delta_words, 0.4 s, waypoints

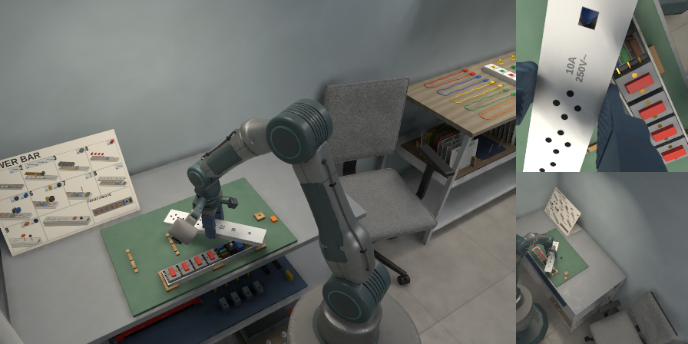R -133 966 859, 0 100 1, -27 1 -96, 57. Base. Camera 1862, 1 64 77, 100 -1 0

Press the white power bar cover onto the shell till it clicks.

R right 15 down 3 near 44 tipnear 1 ccw 32 close 8 B500500500
